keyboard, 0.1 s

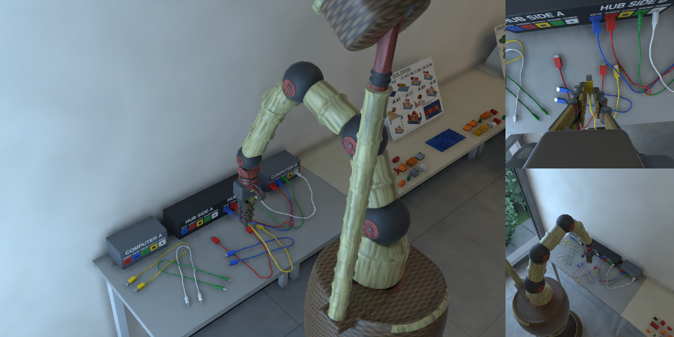R 10 1309 1417, -1 100 1, 80 0 60, 14. Base. Camera 1423, 2 61 79, 100 -3 0

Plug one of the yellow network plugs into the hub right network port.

> d5 r21 s3 q4 x5
